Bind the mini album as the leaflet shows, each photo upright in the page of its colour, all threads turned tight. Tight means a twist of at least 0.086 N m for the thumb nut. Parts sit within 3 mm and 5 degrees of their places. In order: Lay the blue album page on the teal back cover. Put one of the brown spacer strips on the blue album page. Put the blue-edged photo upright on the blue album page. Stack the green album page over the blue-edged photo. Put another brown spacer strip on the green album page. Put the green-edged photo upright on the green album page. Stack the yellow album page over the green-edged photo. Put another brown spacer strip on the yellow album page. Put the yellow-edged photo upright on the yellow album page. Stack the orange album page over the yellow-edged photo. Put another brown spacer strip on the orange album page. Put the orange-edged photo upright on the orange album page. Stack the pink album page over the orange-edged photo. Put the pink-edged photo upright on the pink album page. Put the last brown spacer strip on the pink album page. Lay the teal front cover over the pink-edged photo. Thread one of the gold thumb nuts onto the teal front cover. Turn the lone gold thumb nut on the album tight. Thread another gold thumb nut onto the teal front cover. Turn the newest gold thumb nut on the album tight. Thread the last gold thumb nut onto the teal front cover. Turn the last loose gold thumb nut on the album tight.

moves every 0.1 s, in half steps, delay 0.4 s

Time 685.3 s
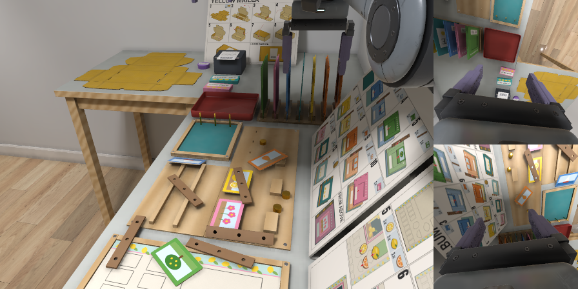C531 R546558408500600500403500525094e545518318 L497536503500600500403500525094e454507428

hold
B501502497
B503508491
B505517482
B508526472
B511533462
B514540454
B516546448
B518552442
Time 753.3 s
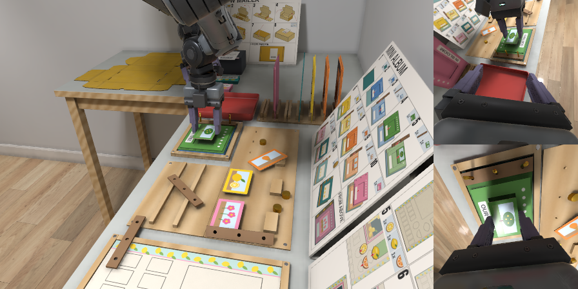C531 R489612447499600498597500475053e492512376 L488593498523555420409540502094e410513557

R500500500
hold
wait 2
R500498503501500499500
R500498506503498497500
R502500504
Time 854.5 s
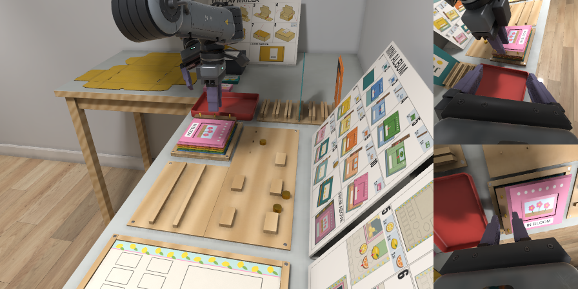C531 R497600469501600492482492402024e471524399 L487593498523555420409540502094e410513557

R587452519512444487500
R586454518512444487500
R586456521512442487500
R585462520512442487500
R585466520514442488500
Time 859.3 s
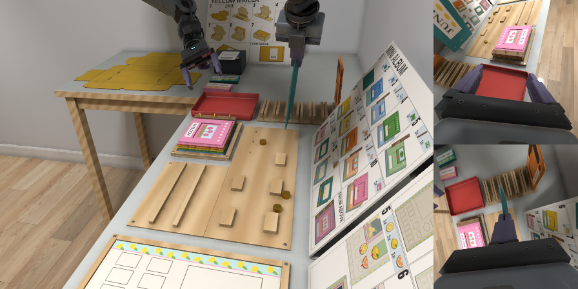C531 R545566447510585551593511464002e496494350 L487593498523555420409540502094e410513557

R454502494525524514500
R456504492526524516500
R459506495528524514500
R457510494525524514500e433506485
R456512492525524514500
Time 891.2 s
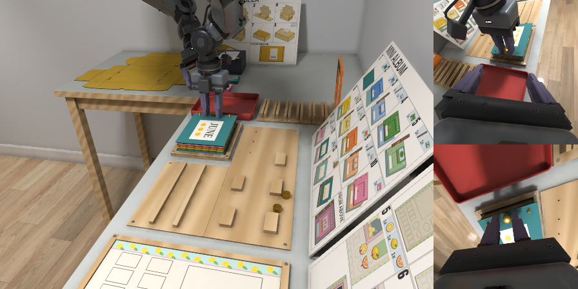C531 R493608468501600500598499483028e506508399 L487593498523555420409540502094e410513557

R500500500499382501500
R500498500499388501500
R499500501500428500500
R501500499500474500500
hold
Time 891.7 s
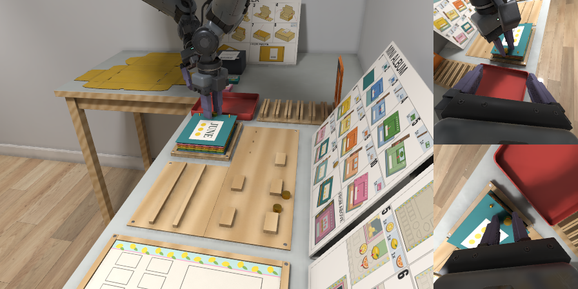C531 R493608468500600500558500581028e516499408 L487593498523555420409540502094e410513557

R500500500
R500500500500500500471
hold
R500500500
hold
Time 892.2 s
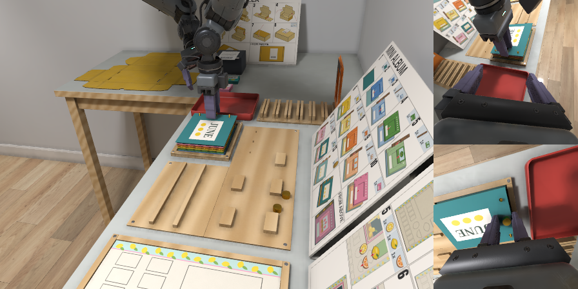C531 R493608468500600500529500596028e519495411 L487593498523555420409540502094e410513557

hold
hold
R497500497500506500500
R496500499500546500500
R497500500500592500500e473532467
R497502500500612500500
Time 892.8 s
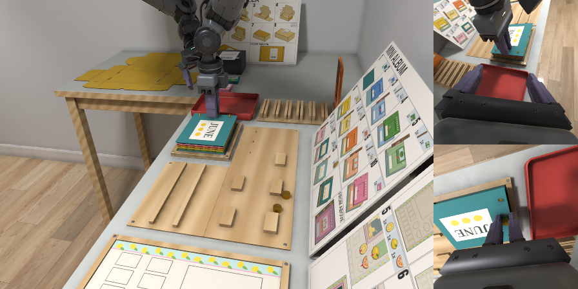C531 R493608468500600500529500596017e519495411 L488593498523555420409540502094e410513557

R497502500501618501500
R496502502501618501500
R496502502501618501500
R496502502501618501500
R496502502500620500500e449536473
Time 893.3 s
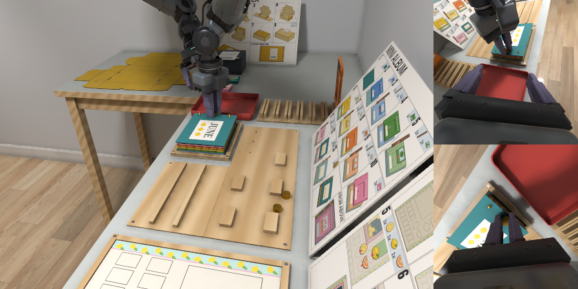C531 R494608469501600500588499547017e512503405 L488593498523555420409540502094e411513557

R496502502500620500500
R496502502501618501500
R496502502501620501500
R496502504501620501500
R496502504503620500500e431532484
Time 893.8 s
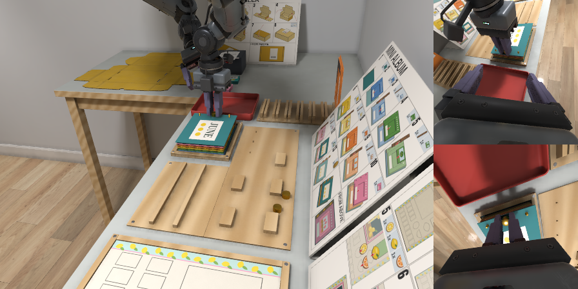C531 R494608469501600499581499442017e501511397 L488593498523555420409540502094e411512557

R497502503503618500500
R496502502501620501500
R497502503501620501500
R497502503501620501500
R497502500503620500500
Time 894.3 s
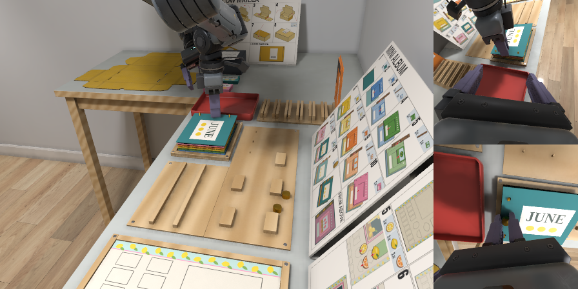C531 R495608468501600500483500401017e484519392 L488593498523555420409540502094e411513557

R497502500501620499500
R499502499500618500500
R499502499501620501500
R499502499501620501500
R499502499500618500500
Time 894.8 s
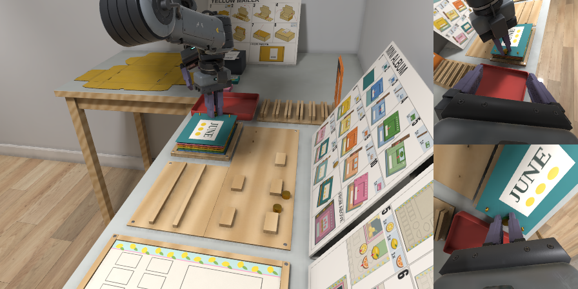C531 R494608468501600500404501472017e466524390 L487593498523555420409540502094e410513557

R497502497500618500500
R497502497500620500500
R496502499500620500500
R496502499500618500500
R494502500500618500500
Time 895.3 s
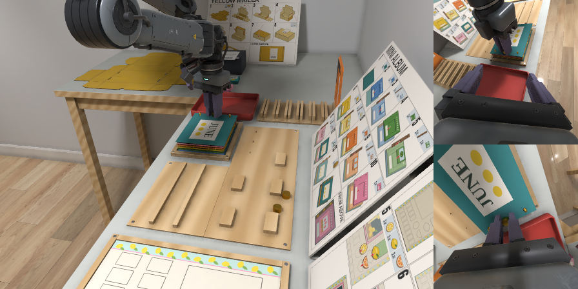C531 R494608468501600500433500574017e452525393 L488593498523555420409540502094e411513557

R497502500500618500500
R497502500501618501500
R497502500501618501500
R496502502500612500500
R496502499499574499500
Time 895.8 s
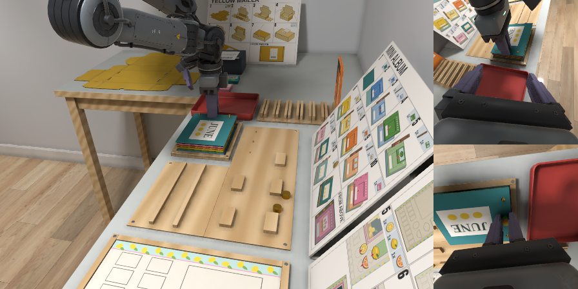C531 R494609468501600500537500593017e443524401 L488593498523555420409540502094e410513557

R494502497499528501500
hold
hold
R499500499500500500500
hold
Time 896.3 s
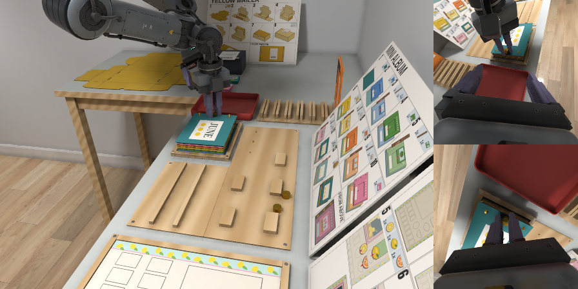C531 R494609469501600500592499540017e437523412 L488593498523555420409540502094e410513557

hold
hold
R500500500
hold
hold
hold
R500500500500500500511
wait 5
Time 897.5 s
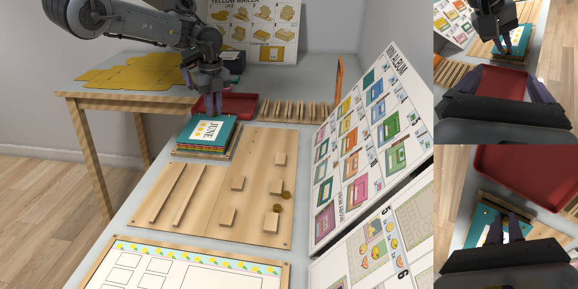C531 R494609469501600500592499540016e436523412 L487593498523555420409540502094e410513557

R499500499500492500500
R496500499499450501500
R496502499499406501500
R498502496500386500500
R500500497501384501500
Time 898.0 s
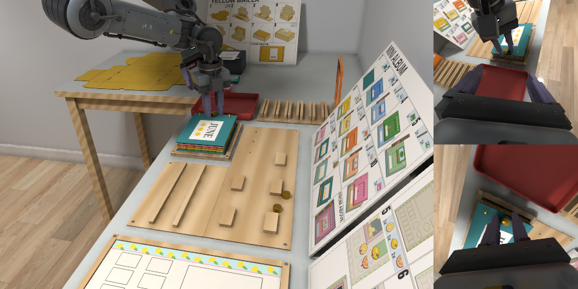C531 R494609469501600500591499542027e437523411 L488593498523555420409540502094e410513557

R499498499500384500500
R500498500500384500500
R500500500499382501500
R501500499500384503500
R500500500501384501500
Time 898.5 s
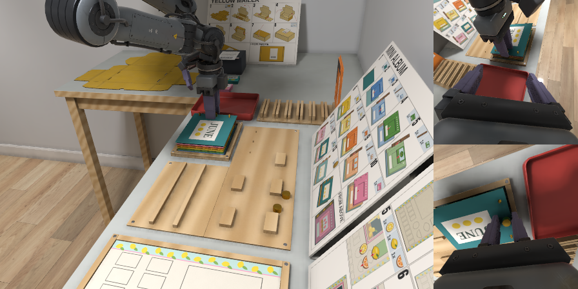C531 R493609468501600500512500599027e444525399 L488593498523555420409540502094e410513557

R500500500500384500500
R500500500500384500500
R500500500500382503500
R500500500499382501500
R500500503500384500500e561494495
